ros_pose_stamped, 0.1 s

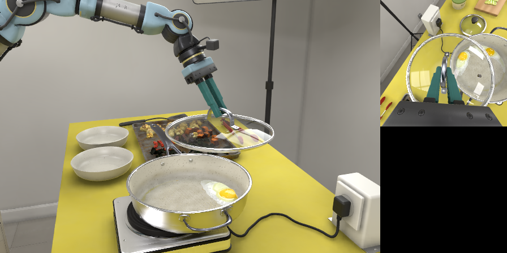R 553 -750 264, -1 -52 -85, -94 31 -17, 13. Camera -248 -1118 530, 82 47 -33, 49 -87 -2
pose: {position: {x: 0.5526, y: -0.7500, z: 0.2636}, orientation: {x: 0.546, y: -0.793, z: 0.219, w: 0.159}}
gripper: {position: 0.0128}

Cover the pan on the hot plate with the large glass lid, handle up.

pose: {position: {x: 0.4978, y: -0.7484, z: 0.2665}, orientation: {x: 0.536, y: -0.800, z: 0.212, w: 0.163}}
gripper: {position: 0.0000}
